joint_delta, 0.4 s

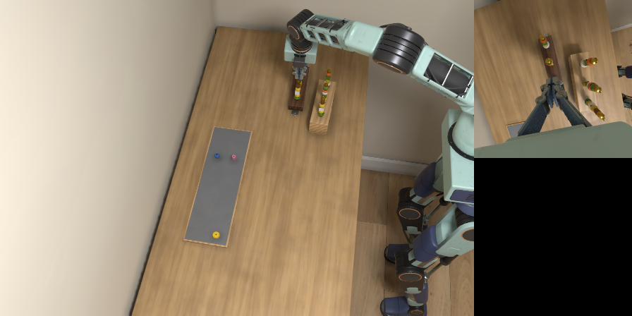R joints -16 50 -51 92 30 50 50, 547 -234 147, 0 -26 -97, -100 0 0, 0. Torso joints 439. Base. Camera 483 1000 1468, 13 -55 -83, -98 -18 -3

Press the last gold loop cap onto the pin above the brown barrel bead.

R502506506502504491499499
